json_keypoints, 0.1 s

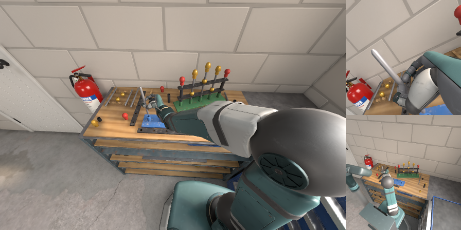R 427 439 184, 9 96 -28, 100 -9 1, 2, tips 18 34 107, 19 56 108, 6 45 62. Base. Head 13 49. Camera 16 190 595, 64 14 -75, 22 -98 0
{"arm": {"points": [416.3, 324.3, 217.5, 416.5, 440.1, 184.2, 438.0, 438.1, 184.4], "thumb": [18.4, 33.9, 106.5], "index": [18.8, 56.2, 108.0], "middle": [6.3, 44.7, 62.2]}, "base": [0.0, 0.0, 0.000], "head": [0.219, 0.854]}

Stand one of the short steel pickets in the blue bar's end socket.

{"arm": {"points": [415.3, 324.3, 209.5, 416.4, 440.0, 176.0, 436.3, 438.1, 176.2], "thumb": [18.6, 40.8, 102.7], "index": [20.6, 49.1, 103.7], "middle": [6.3, 44.8, 63.0]}}
